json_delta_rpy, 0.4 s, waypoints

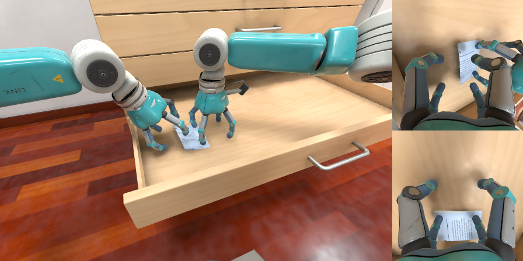R 505 -201 298, 0 -6 -100, -67 74 -4, 92, tips 0 -52 123, 53 0 123, 0 53 124, -53 0 123. L 505 -84 328, 14 -49 -86, 67 -59 45, 71, tips 0 40 123, 40 0 123, 0 -45 124, -44 0 123. Camera 163 -29 607, 72 -27 -64, -34 -94 0

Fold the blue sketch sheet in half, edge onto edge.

{"right": {"position": {"x": 0.3, "y": 0.1, "z": -1.7}, "rotation": {"roll": -0.1, "pitch": -0.1, "yaw": 0.0}, "grip": 0.72, "thumb": {"thumb_x": 0.0, "thumb_y": -0.2, "thumb_z": 0.0}, "index": {"index_x": 0.3, "index_y": 0.0, "index_z": 0.0}, "middle": {"middle_x": 0.0, "middle_y": -1.0, "middle_z": -0.3}, "ring": {"ring_x": -0.4, "ring_y": 0.0, "ring_z": 0.0}}, "left": {"position": {"x": 0.9, "y": 17.5, "z": 5.7}, "rotation": {"roll": 15.7, "pitch": 5.5, "yaw": -2.2}, "grip": 0.53, "thumb": {"thumb_x": 0.0, "thumb_y": 0.3, "thumb_z": -0.2}, "index": {"index_x": -0.3, "index_y": 0.0, "index_z": 0.0}, "middle": {"middle_x": 0.0, "middle_y": 5.0, "middle_z": -0.2}, "ring": {"ring_x": 4.2, "ring_y": 0.0, "ring_z": -0.2}}}
